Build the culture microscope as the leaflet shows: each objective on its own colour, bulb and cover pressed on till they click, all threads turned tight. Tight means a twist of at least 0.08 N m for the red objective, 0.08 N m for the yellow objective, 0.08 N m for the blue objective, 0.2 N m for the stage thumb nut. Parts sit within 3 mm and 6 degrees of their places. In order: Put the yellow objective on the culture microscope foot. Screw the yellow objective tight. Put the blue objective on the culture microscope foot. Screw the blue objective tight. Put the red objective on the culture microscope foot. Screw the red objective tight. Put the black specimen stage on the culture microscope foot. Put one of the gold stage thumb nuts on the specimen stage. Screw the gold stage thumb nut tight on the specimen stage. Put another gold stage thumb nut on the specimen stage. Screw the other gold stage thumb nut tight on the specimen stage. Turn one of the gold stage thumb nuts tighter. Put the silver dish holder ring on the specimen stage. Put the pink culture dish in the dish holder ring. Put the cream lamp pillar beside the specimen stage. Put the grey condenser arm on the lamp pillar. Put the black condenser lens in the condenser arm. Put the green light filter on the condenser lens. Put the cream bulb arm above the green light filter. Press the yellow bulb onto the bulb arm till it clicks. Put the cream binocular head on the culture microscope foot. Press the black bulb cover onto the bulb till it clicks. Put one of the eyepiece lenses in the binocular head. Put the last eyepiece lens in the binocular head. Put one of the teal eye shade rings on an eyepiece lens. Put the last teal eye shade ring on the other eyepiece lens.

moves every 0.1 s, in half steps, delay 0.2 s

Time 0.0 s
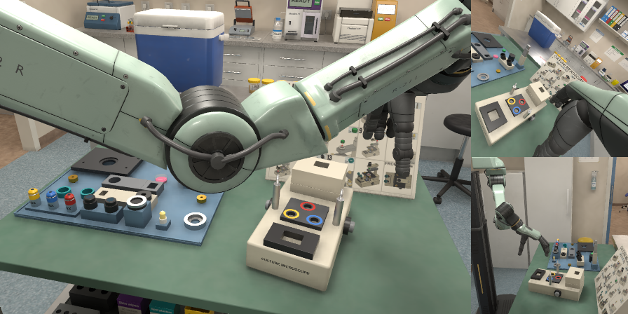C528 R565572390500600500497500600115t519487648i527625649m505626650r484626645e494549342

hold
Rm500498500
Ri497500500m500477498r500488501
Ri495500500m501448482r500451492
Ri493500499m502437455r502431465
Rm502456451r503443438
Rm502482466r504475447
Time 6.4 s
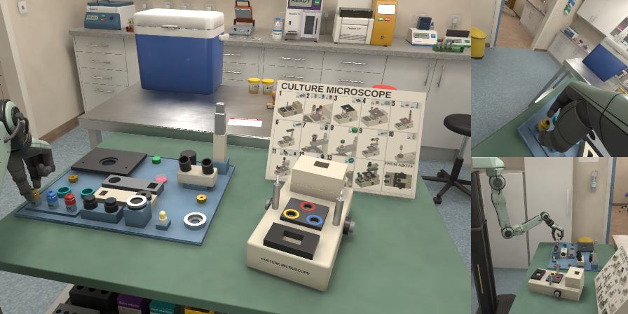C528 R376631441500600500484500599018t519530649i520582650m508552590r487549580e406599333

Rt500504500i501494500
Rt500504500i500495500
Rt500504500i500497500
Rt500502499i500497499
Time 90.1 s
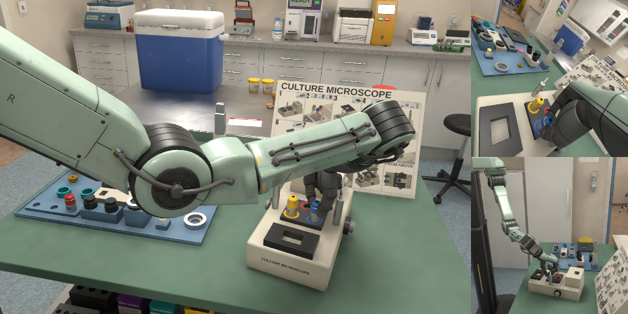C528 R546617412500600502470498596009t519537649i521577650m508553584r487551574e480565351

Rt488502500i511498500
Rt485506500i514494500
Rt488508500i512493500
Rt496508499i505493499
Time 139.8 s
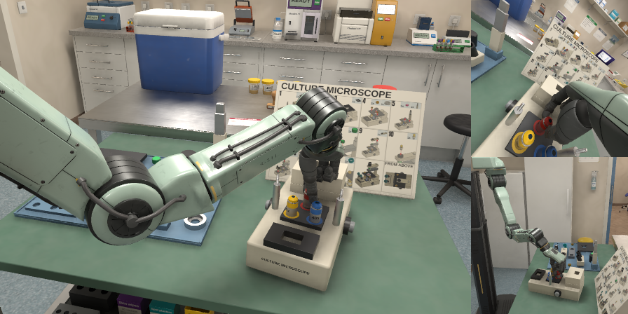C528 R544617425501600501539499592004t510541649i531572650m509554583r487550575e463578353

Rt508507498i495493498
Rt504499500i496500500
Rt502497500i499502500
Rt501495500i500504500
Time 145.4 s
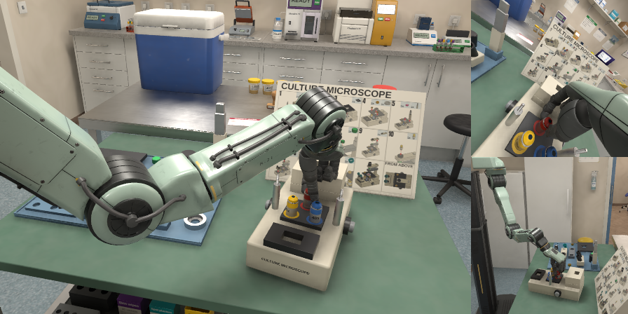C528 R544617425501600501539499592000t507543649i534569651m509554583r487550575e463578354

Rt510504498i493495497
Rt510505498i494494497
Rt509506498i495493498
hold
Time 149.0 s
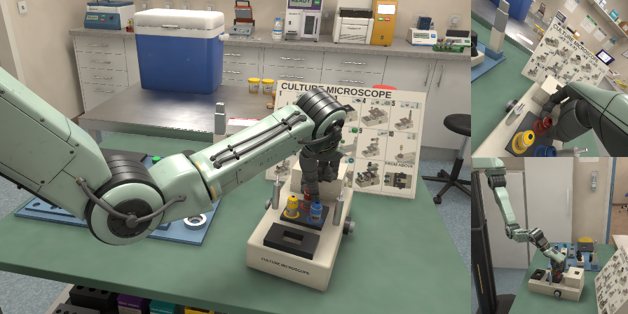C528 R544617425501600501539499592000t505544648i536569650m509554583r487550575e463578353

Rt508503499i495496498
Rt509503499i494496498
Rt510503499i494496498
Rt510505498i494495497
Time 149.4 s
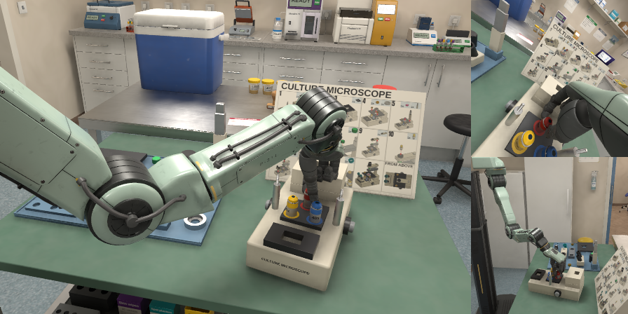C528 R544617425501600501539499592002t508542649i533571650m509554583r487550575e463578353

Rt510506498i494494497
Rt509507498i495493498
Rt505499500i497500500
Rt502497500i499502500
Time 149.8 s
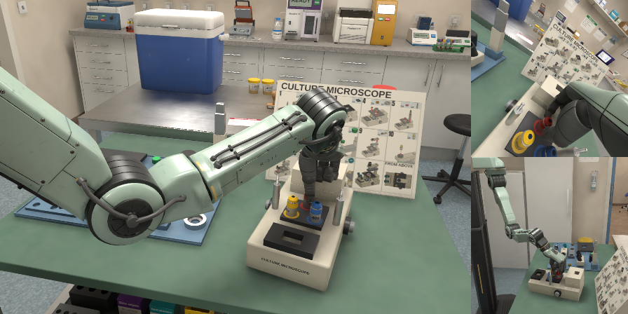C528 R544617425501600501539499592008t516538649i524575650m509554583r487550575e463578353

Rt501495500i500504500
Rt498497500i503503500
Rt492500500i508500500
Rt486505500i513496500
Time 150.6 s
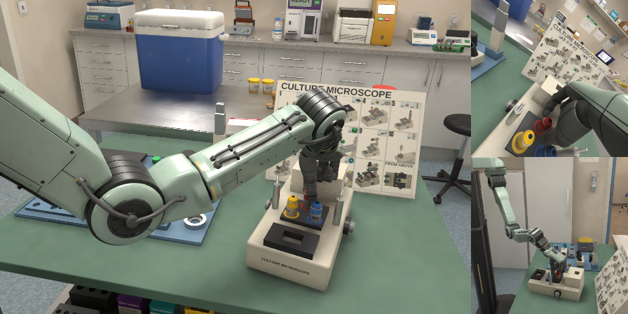C528 R544617425501600501539499592009t506537649i535575650m509554583r487550575e463578353

Rt507508499i495492498
Rt507504500i496495499
Ri496496499
Rt507502500i495496498
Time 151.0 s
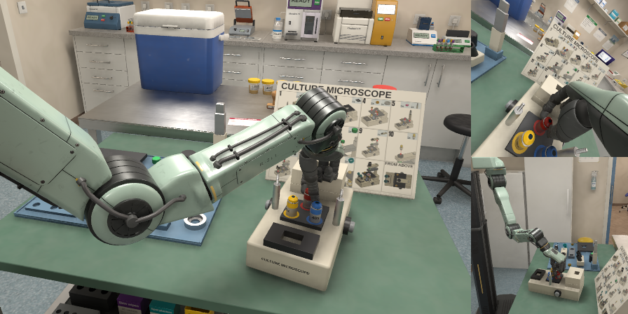C528 R544617425501600501539499592000t506545648i535568650m509554583r487550575e463578354

Rt508503499i494496498
Rt510503499i494496498
Rt510504498i493495497
Rt510505498i494494497
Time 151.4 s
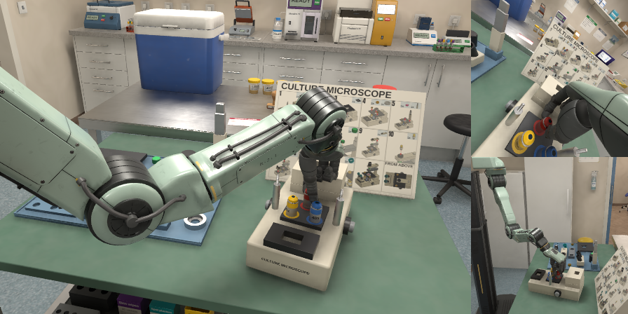C528 R544617425501600501539499592003t509541649i531572651m509554583r487550575e463578353

Rt509506498i495493498
Rt508507498
Rt503498500i498501500
Rt501496500i499504500
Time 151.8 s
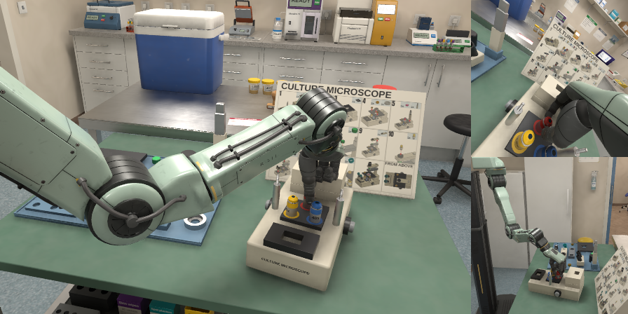C528 R544617425501600501539499592008t517537649i523575650m509554583r487550575e463578353

Rt500496500i501504500
Rt494498500i506502500
Rt488502500i512498500
Rt485507500i514494500
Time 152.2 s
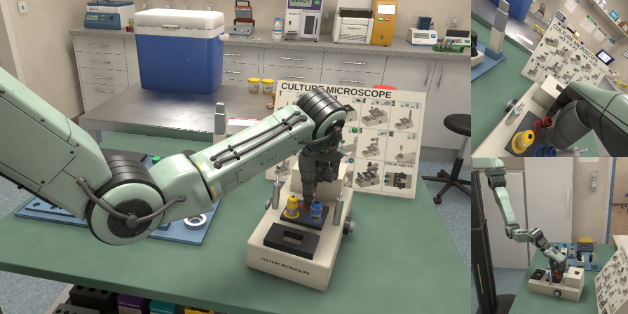C528 R544617425501600501539499592013t519534649i521578650m509554583r487550575e463578353

Rt489509500i510492500
Rt496508500i503492499
Rt504508499i498492498
Rt507508499i495492498
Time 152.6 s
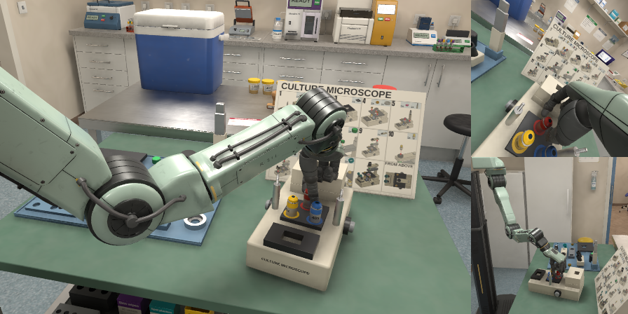C528 R544617425501600501539499592006t504538649i537573651m509554583r487550575e463578353

Rt507504500
Ri496495499
Rt508503499i496495498
Rt508503499i495496498
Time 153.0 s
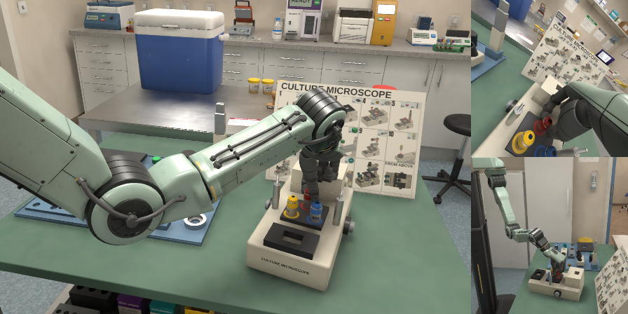C528 R544617425501600501539499592000t506544649i535569650m509554583r487550575e463578354

Rt509503499i494496498
Rt510504499i493496498
R499500498t510505498i493495497
Rt510506498i495494497
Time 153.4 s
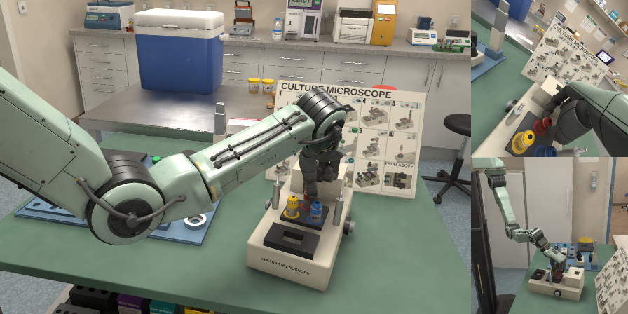C528 R544617425501600501539499592004t510540649i531572651m509554583r487550575e463578353

Rt508507498i496493498
Rt504499500i498500500
Rt502496500i499503500
R498500501t501495500i500504500
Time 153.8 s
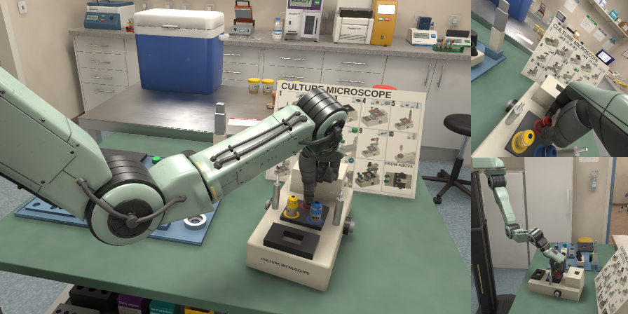C528 R544617425501600501539499592008t518537649i522575650m509554583r487550575e463578353

Rt497497500i503502500
Rt490501500i509499500
Rt486505500i514495500
Rt486508500i513493500
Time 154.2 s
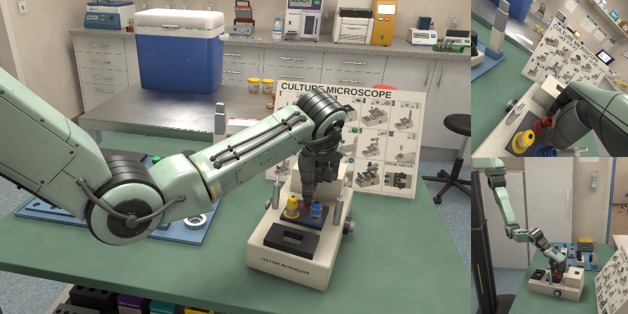C528 R544617425501600501539499592015t519533649i522579650m509554583r487550575e463578353

Rt493508499i507493499
Rt501509499i500492499
Rt506509499i495491498
Rt507507499i495492498
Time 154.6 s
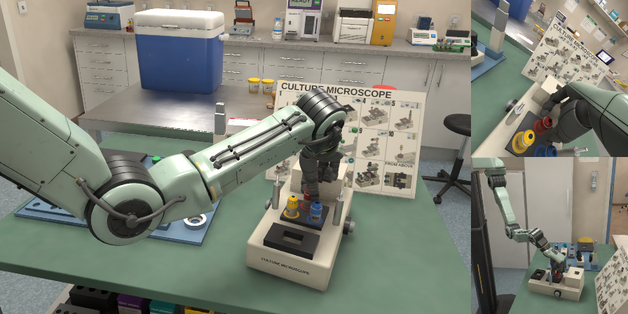C528 R544617425501600501539499592004t503540649i538572650m509554583r487550575e463578353

Rt507504500i496495498
Rt507502500i496496498
Rt508502500i495496498
Rt509502499i494496498
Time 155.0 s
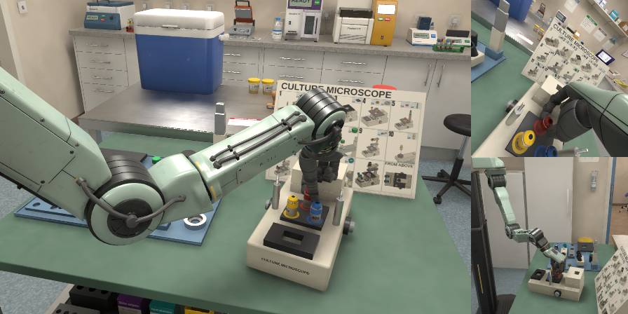C528 R544617425501600501539499592000t506544648i535569650m509554583r487550575e463578353

Rt510503499i494495498
Rt510504499i493495498
Rt510505498i494494498
Rt509506498i495493498
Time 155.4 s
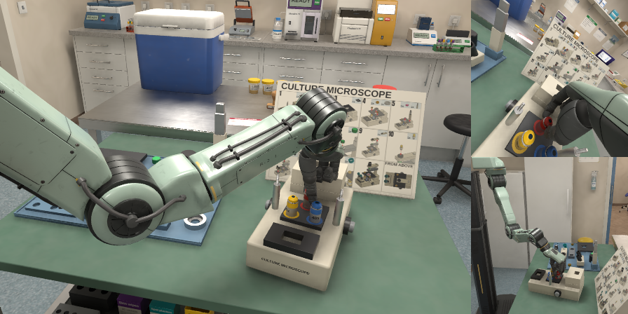C528 R544617425501600501539499592005t511540649i529573650m509554583r487550575e463578353

Rt507507498
Rt503498500i499502500
Rt501495500i500505500
Rt499496500i501504500
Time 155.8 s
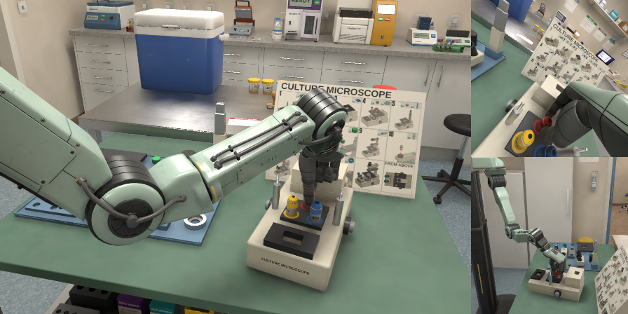C528 R544617425501600501539499592008t519537649i521575650m509554583r487550575e463578353

Rt493499500i507501500
Rt487504500i512497500
Rt485507499i514493499
Rt490508499i509492499
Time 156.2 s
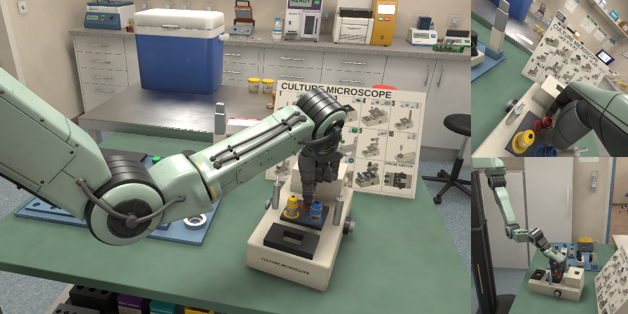C528 R544617425501600501539499592014t515533649i526578651m509554583r487550575e463578353

Rt498508500i502492499
Rt505508500i497492499
Rt507508500i495492499
Rt507504500i496494499
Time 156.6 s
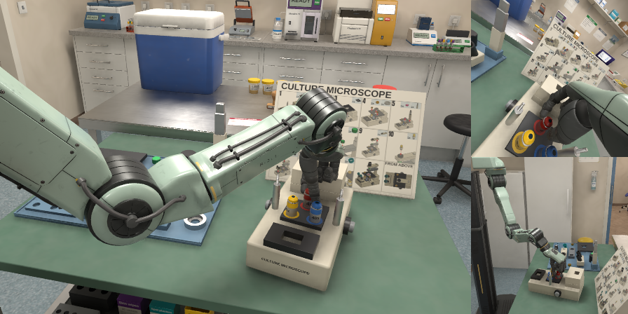C528 R544617425501600501539499592002t503541648i537570650m509554583r487550575e463578353

Ri496495498
Rt507503500i495496498
Rt508503499i494496498
Rt510503498i494496497
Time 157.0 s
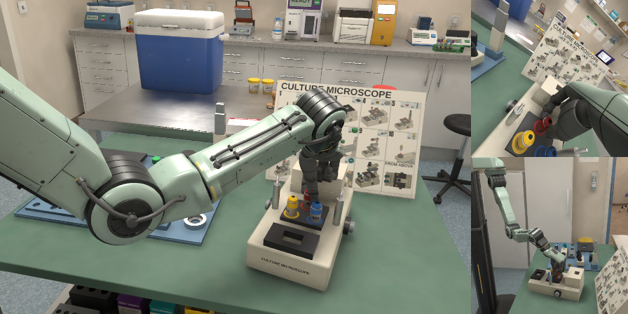C528 R544617425501600501539499592000t506543649i534569651m509554583r487550575e463578353

Rt511504498i494495497
Rt510505498i494494497
Rt510506498i495494498
Ri497493498
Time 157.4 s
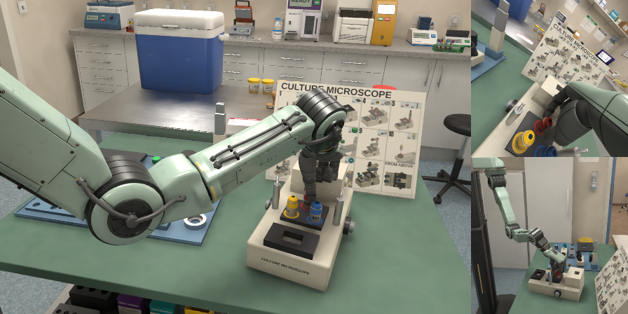C528 R544617425501600501539499592006t512539649i528573650m509554583r487550575e463578353

Rt503499500i497501500
Rt502496500i499504500
Rt500495500i500504500
Rt496497500i505502500
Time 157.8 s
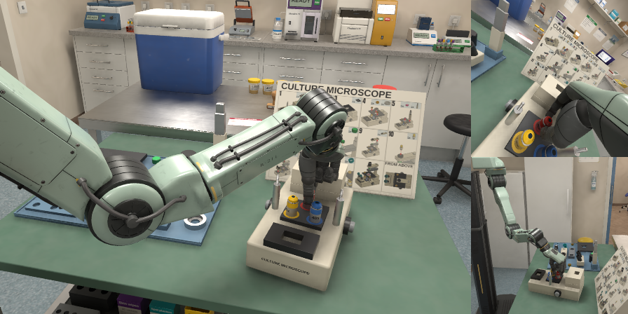C528 R544617425501600501539499592009t519537649i521575650m509554583r487550575e463578353

Rt489501500i510498500
Rt485506500i514494500
Rt487509500i512492500
Rt495509499i505493499
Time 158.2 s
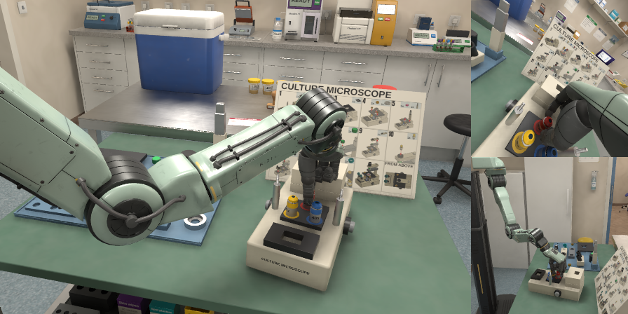C528 R544617425501600501539499592015t514533649i527578650m509554583r487550575e463578353

Rt502509500i498492499
Rt507508499i495492498
Rt508505500
Ri496495499
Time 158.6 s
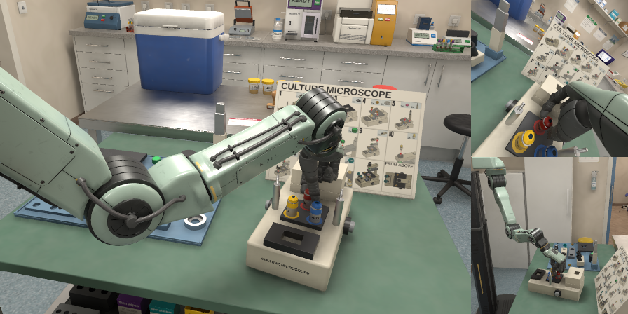C528 R544617425501600501539499592000t504543649i537569650m509554583r487550575e463578353

Rt507502500i496496499
Rt508502499i495496498
Rt509502499i494496498
Rt510503498i494496497
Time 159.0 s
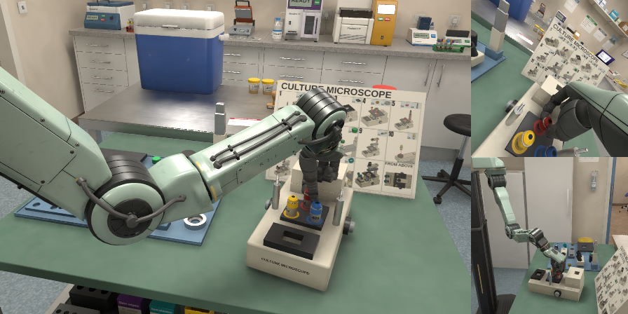C528 R544617425501600501539499592000t507543649i534570651m509554583r487550575e463578353

Rt510504498i493495497
Rt510506498i494494497
Rt509507498i496493498
Rt504499500i497500500
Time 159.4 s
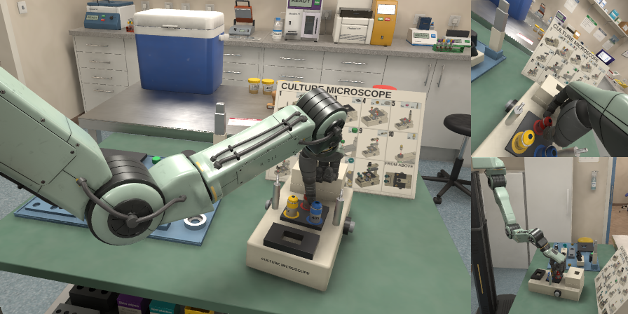C528 R544617425501600501539499592007t514538649i526574650m509554583r487550575e463578353

Rt502497500i499502500
Rt501495500i500504500
Rt498497500i503503500
Rt492500500i508500500
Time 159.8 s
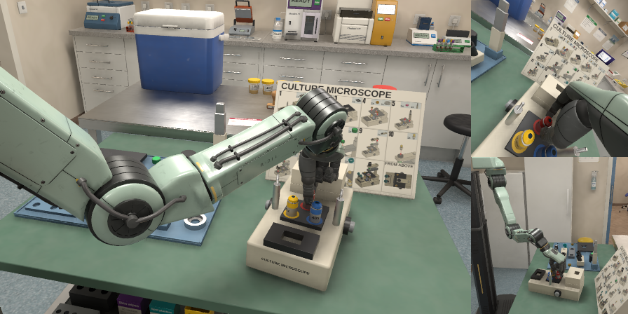C528 R544617425501600501539499592011t519536649i521576650m509554583r487550575e463578353

Rt486505500i513496500
Rt485508500i513493500
Rt492508500i508492500
Rt500508499i501492499
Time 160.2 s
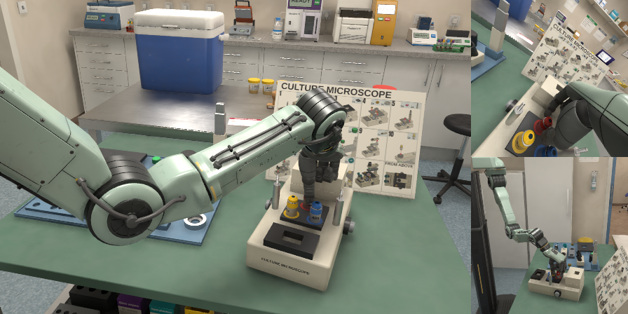C528 R544617425501600501539499592012t511534649i530577650m509554583r487550575e463578353

Rt506509499i496492498
Rt507508499i495492498
Rt507504500i496495498
Rt506502500i496495498
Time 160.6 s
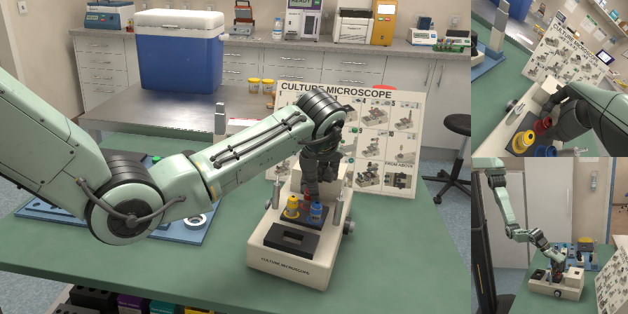C528 R544617425501600501539499592000t505544648i536569650m509554583r487550575e463578353

Rt507502500i495496498
Rt508502499i494496498
Rt510503499i494496498
Rt510504499i493495498
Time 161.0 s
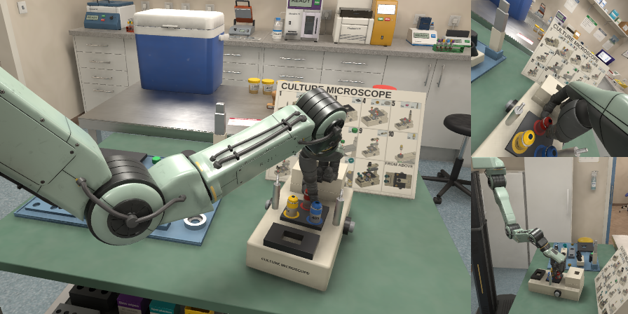C528 R544617425501600501539499592001t508543649i533570650m509554583r487550575e463578353

Rt510505498i494494498
Rt509506498i495493498
Rt508507498i497493498
Rt503498500i498501500
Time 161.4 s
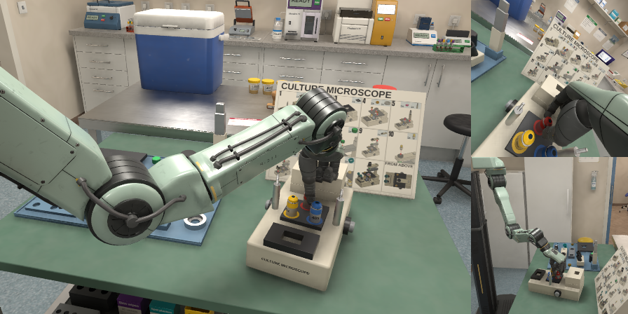C528 R544617425501600501539499592007t515538649i525574651m509554583r487550575e463578353

Rt501496500i499504500
Rt500496499i501504499
Rt495498499i506502499
Rt488502500i511498500
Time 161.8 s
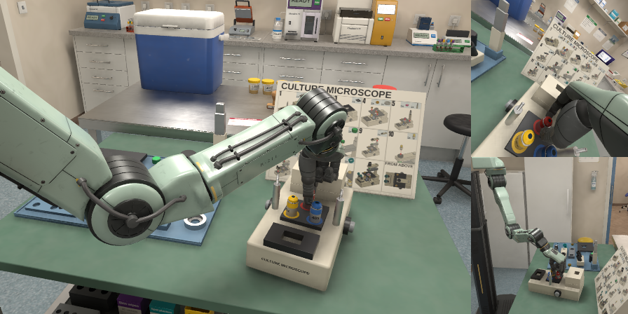C528 R544617425501600501539499592011t519535649i521577651m509554583r487550575e463578353

Rt485507500i514494500
Rt489509500i511492500
Rt496508500i504492500
Rt503508500i497492499
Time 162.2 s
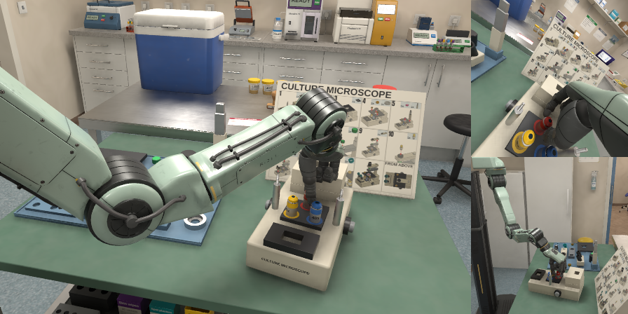C528 R544617425501600501539499592011t508535649i533576650m509554583r487550575e463578353

Rt507508499i495492498
Rt507505500i495494498
Rt507503500i496495498
Ri496496498
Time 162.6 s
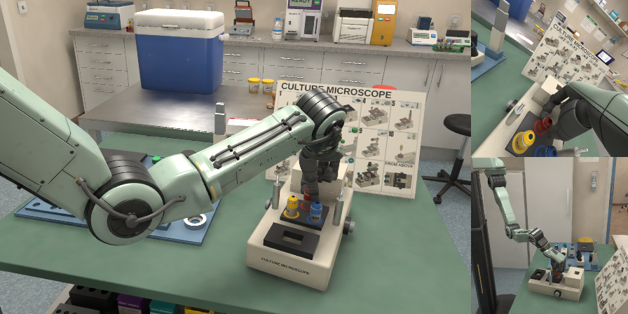C528 R544617425501600501539499592000t505545649i535568650m509554583r487550575e463578353

Rt508503499i495496498
Rt509503499i494496498
Rt510503499i493495498
Rt511504498i494494497
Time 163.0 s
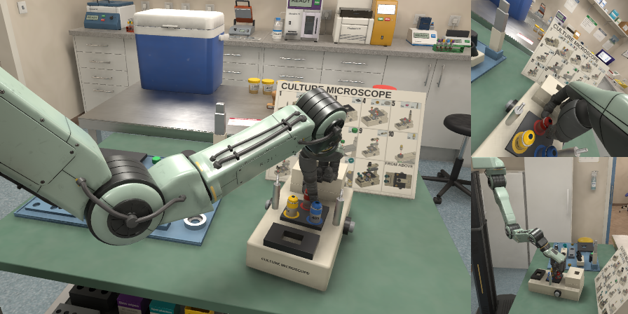C528 R544617425501600501539499592002t508542649i532571650m509554583r487550575e463578353

Rt510506498i495494498
Rt508507498i496493498
Rt504499500i497500500
Rt502496500i499503500
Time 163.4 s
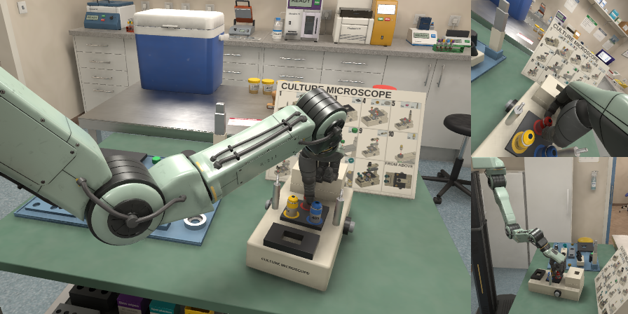C528 R544617425501600501539499592008t516537649i524575650m509554583r487550575e463578353

Rt501495499i500504499
Rt497497499i504503499
Rt490501500i509500500
R500502500t485506500i513495500
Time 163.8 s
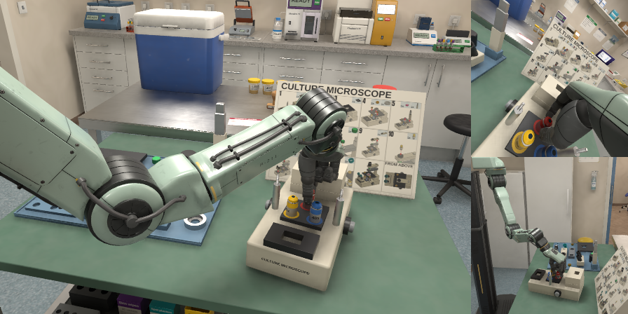C528 R544617425501600501539499592013t520534649i521577650m509554583r487550575e463578353

Rt486508500i512492500
Rt493508500i506492500
Rt501508500i500492499
Rt507509499i496492498
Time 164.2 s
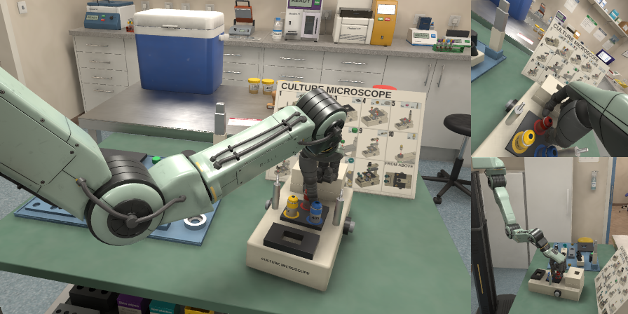C528 R544617425501600501539499592008t505537649i535574650m509554583r487550575e463578353

Rt507508499i495492498
Rt507503500i496495499
Ri496495499
Rt508503500i495496498
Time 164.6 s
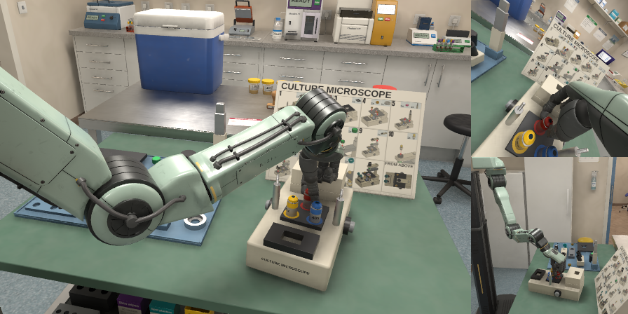C528 R544617425501600501539499592000t505544648i535569650m509554583r487550575e463578353

Rt509503499i494496498
Rt510503498i494496497
Rt511504498i494495497
Rt510505498i494494498
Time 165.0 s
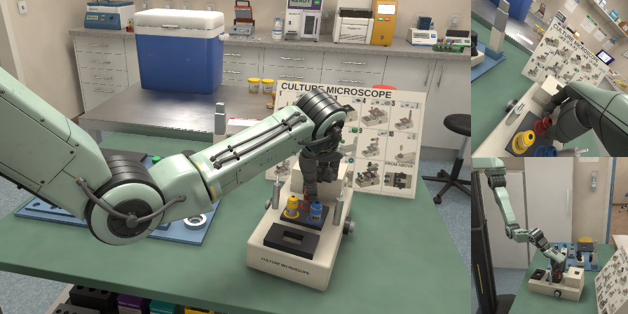C528 R544617425501600501539499592003t509541649i531572651m509554583r487550575e463578353

Rt509506498i495493498
Ri497493498
Rt503498500i499502500
Rt501495500i500505500
